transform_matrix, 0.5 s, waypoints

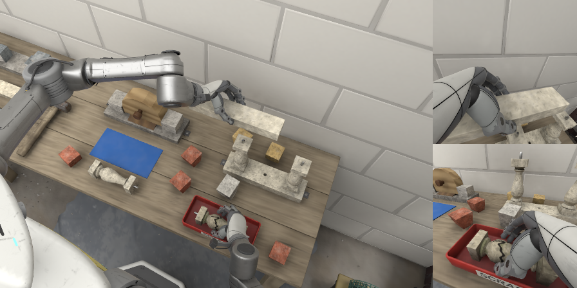R 438 -185 45, -2 55 -84, 100 7 2, 54, tips 13 17 134, 25 86 135, 6 88 135, -12 88 131. L 690 -110 334, 5 -65 -76, -100 -7 0, 52, tips 12 -12 134, 25 -81 135, 7 -81 136, -12 -81 131. Base. Camera 115 -332 1243, 43 21 -88, 46 -89 1
right matrix: -0.070 0.997 -0.019 0.438 0.835 0.069 0.545 -0.185 0.545 0.023 -0.838 0.045; gripper: 0.054; thumb: 0.013 0.017 0.134; index: 0.025 0.086 0.135; middle: 0.006 0.088 0.135; ring: -0.012 0.088 0.131
left matrix: 0.051 -0.997 0.050 0.690 -0.760 -0.072 -0.646 -0.110 0.648 -0.005 -0.762 0.334; gripper: 0.052; thumb: 0.012 -0.012 0.134; index: 0.025 -0.081 0.135; middle: 0.007 -0.081 0.136; ring: -0.012 -0.081 0.131
base: 0.000 0.000 0.000

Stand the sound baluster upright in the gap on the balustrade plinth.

right matrix: -0.071 0.997 -0.018 0.437 0.835 0.070 0.546 -0.149 0.545 0.024 -0.838 0.125; gripper: 0.062; thumb: 0.011 0.010 0.134; index: 0.025 0.091 0.135; middle: 0.006 0.092 0.135; ring: -0.011 0.093 0.131
left matrix: 0.052 -0.997 0.050 0.690 -0.760 -0.072 -0.646 -0.109 0.648 -0.004 -0.762 0.338; gripper: 0.037; thumb: 0.012 -0.046 0.127; index: 0.024 -0.062 0.131; middle: 0.007 -0.070 0.133; ring: -0.012 -0.077 0.130
